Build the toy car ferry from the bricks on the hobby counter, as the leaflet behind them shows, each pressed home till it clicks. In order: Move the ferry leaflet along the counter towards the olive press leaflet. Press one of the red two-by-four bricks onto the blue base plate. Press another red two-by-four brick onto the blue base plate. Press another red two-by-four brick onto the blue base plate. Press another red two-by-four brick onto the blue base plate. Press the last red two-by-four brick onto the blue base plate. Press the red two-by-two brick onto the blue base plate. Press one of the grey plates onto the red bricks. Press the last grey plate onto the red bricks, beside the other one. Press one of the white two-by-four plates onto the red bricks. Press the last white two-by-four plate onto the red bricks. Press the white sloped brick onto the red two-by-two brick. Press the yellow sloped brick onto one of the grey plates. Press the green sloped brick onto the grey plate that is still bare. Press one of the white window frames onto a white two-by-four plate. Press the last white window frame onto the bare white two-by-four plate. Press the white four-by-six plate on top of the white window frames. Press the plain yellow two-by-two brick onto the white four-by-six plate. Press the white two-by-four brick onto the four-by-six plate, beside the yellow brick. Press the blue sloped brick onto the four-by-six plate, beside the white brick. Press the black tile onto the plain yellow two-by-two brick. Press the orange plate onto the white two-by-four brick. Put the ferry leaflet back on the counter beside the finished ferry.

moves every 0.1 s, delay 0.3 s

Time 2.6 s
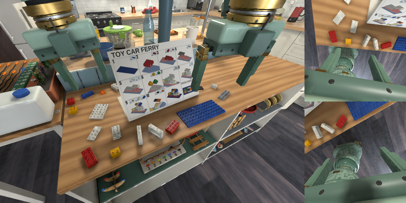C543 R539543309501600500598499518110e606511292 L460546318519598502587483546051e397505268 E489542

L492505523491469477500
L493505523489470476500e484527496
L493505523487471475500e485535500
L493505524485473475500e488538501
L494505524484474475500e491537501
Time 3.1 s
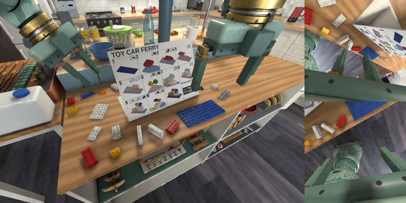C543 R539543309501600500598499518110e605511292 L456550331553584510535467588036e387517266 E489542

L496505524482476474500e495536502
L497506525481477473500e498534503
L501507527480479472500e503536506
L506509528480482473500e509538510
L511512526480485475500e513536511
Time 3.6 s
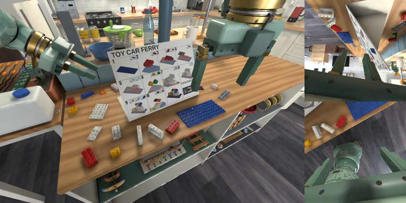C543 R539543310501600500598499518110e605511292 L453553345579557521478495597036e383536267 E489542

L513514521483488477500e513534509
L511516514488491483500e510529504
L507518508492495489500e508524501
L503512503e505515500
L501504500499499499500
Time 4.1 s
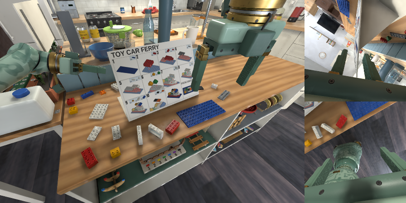C543 R539543309501600500598499518110e605511292 L457559358591527530461543581036e389554271 E489542

hold
hold
hold
hold
L510502503
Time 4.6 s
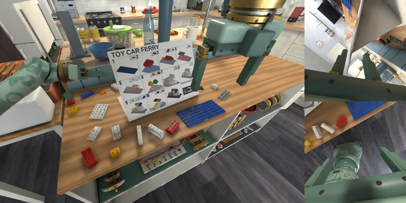C543 R539543309501600500598499518110e605511292 L458563359592523532461550577036e390558272 E489542

L520504506
L525506508
L522506507501500499500
L514503504
L505500501500500500500
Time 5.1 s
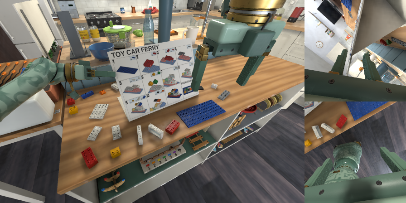C543 R539543309501600500598499518110e605511292 L464565362592523532461550577036e394558275 E489542

hold
L500499499500500500464
hold
hold
hold
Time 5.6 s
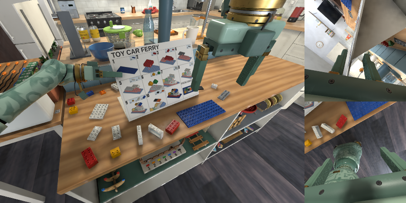C543 R539543309501600500598499518110e605511292 L468566363592522532461550578034e397559276 E489542

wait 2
L499499500
L499495500
L499486500
L500478499
L501473499
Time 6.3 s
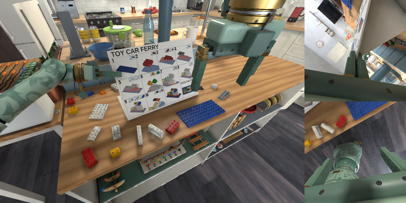C543 R539543309501600500598499518110e605511292 L468565363592522532461550577003e396559276 E489542

L500475499
L500484499502500497500
L500493499
hold
L500498499500500498500
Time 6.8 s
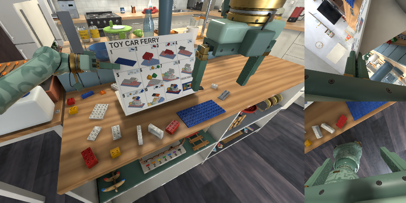C543 R539543309501600500598499518110e605511292 L468555363592524531461550577003e396553277 E489542

hold
hold
B501497500
B502491500
L502498500501500498500 B504484500
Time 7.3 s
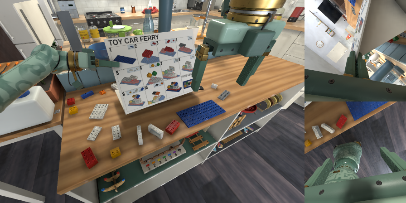C543 R539543309501600500598499518110e605511292 L468555363592523532461550577003e396553277 E489542

B505477500
B506470500
L501498499501500498500 B508464500
B509459500
B510453500
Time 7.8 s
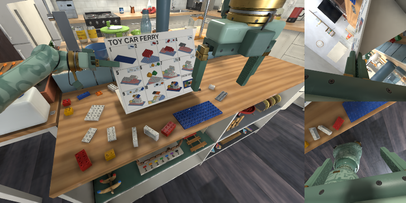C543 R539543309501600500598499518110e607511293 L468555363592522532461550577003e398553278 E489542

B512447500
B513443500
B513439500
B514436500
B515433501
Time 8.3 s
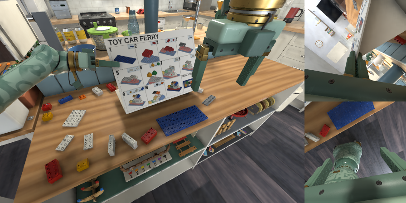C543 R539543309501600500598499518110e609511293 L468554363592522532461550577003e399553278 E489542

B515430500
B515428500
B516428500
B516429500
B516428500
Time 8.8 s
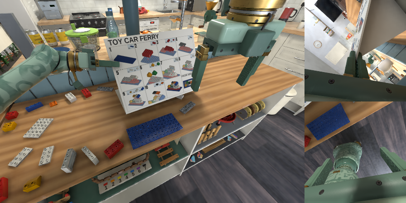C543 R539543309501600500598499518110e609511294 L468554363592522532461550577003e400553278 E489542

B515429500
B515432500
B514435500
B514437500
B513441500
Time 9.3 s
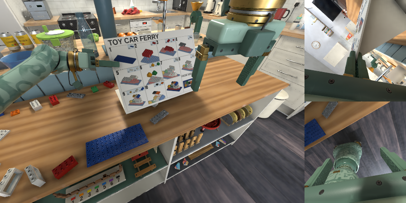C543 R539543309501600500598499518110e608511293 L468554363592522532461550577003e399553278 E489542

B512445500
B511451500
B510455501
B508461500
B507467500
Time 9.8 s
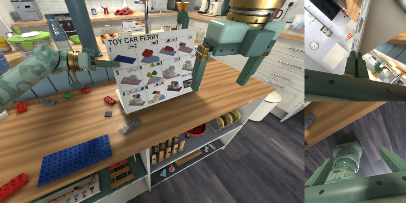C543 R539543309501600500598499518110e607511293 L468554363592522532461550577003e398553278 E489542

B506474500
B504481500
B503487500
hold
hold
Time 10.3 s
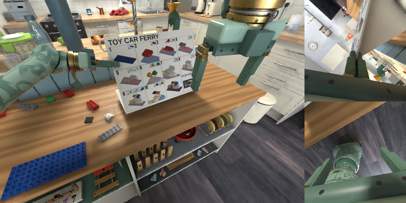C543 R539543309501600500598499518110e606511292 L468554363592522532461550577003e396553277 E489542

hold
hold
hold
hold
hold
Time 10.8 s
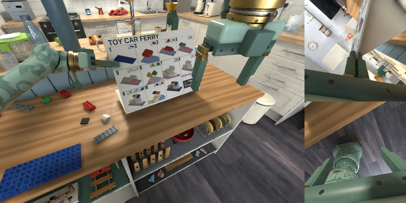C543 R539543309501600500598499518110e606511292 L468554363592522532461550577003e396553277 E489542

hold
hold
L502498498
L503499497
L502508498
L501517499
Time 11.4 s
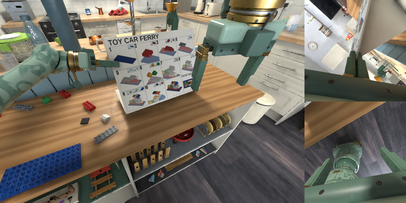C543 R539543309501600500598499518110e605511292 L468554363592522532461550577003e396553277 E489542

L500521499
L500518499
L500513499
L500507499
L500504499
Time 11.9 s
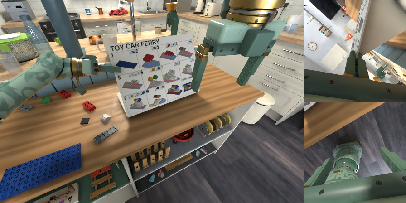C543 R539543309501600500598499518110e605511292 L468562362592522532461550577003e396558276 E489542

L501503499500500501533
hold
hold
hold
L498499498
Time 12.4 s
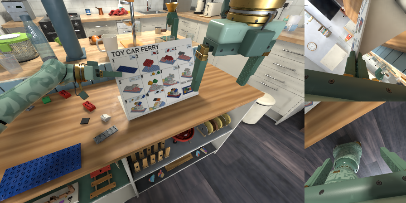C543 R539543309501600500598499518110e605511292 L469566362592523532461550577020e396560276 E489542

L490496495
L481494493
L476493492
L478494492
L487496494
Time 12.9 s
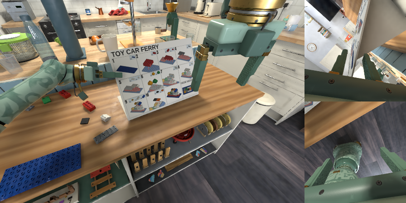C543 R539543309501600500598499518110e605511292 L466565361592523532461550577036e394559274 E489542

hold
hold
L500499500
L498500499500501501513
L491507495503506508500
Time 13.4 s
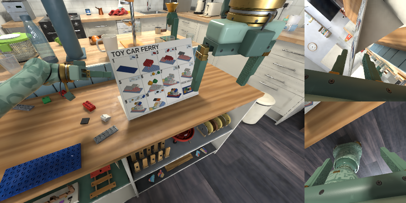C543 R539543309501600500598499518110e605511292 L458563359592523532461550577036e390559271 E489542

L483515490506511516500
L477520488507515523500
L475521488508518528500
L476520489507519531500
L476520489506519533500
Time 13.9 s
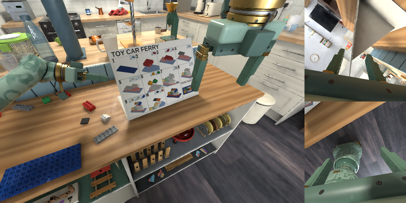C543 R539543309501600500598499518110e605511292 L452569356589539522463536586049e391555273 E489542

L475520489505518534500
L474519490505518534500
L472518491504517534500
L471517491503515535500
L472516491502512533500
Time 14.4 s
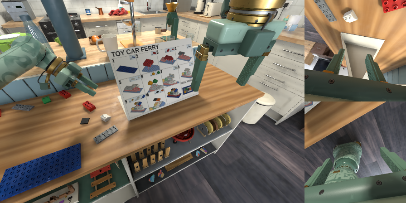C543 R539543309501600500598499518110e605511292 L439580350557582503483508598049e395544278 E489542

L474514492502510528500
L476513492501508521500
L480511493500505515500
L488506496500502508500
L496502498
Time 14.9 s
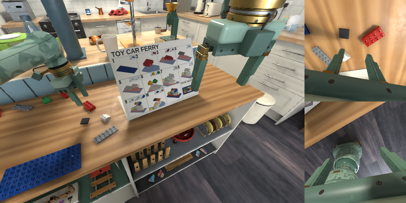C543 R539543309501600500598499518110e605511292 L424589346508600500503500600049e396539278 E489542

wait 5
L501499499
hold
hold
hold
B501500500
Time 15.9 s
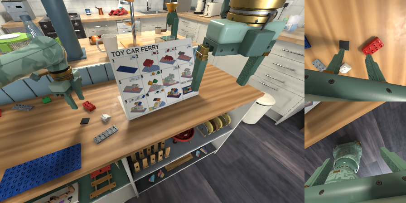C543 R539543309501600500598499518110e605511292 L421591345501600500504500600049e395539278 E489542

B503502500
L500499500 B506504500
B509506499
B512508499
B515510499
B517511500
